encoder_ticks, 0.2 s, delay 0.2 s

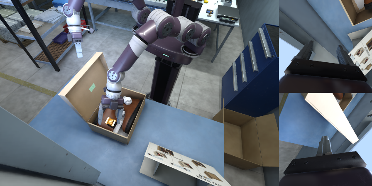R joints 31 28 8 102 46 41 -40, 493 -322 1205, 38 32 -87, 34 82 45, 0. L joints -20 65 -11 80 115 -28 -52, 674 61 1118, 60 23 -77, -69 64 -34, 78. Torso joints 905. Base. Camera 832 322 1727, -50 -32 -80, -58 82 4
2396,2364,2137,3213,2567,2517,1593,0,1816,2792,1928,2960,3362,1728,1458,78,905,0,0,2048

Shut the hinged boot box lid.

2457,2480,2188,3159,2668,2578,1526,0,1886,2748,1906,2935,3430,1723,1484,78,905,0,0,2048
